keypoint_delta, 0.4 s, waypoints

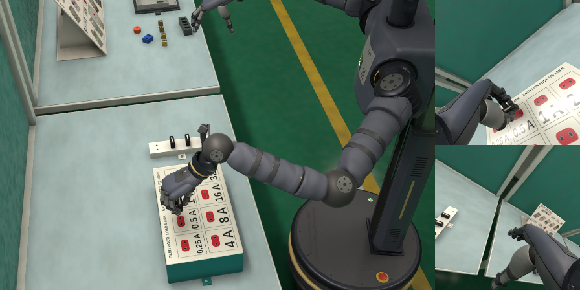R -14 983 1535, 0 100 0, -100 0 8, 96, tips 15 -12 123, 21 106 124, 4 106 125, -13 107 122, -28 104 102. L -103 1124 932, 1 100 0, 98 -1 18, 10, tips 15 -32 124, 22 -57 125, 4 -57 126, -12 -50 122, -27 -52 109. Camera 1279, 0 70 71, 100 0 0

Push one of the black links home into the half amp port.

R500500500 L503509489491501497511501501t500493498i500505498m500502499r500500500l500500500
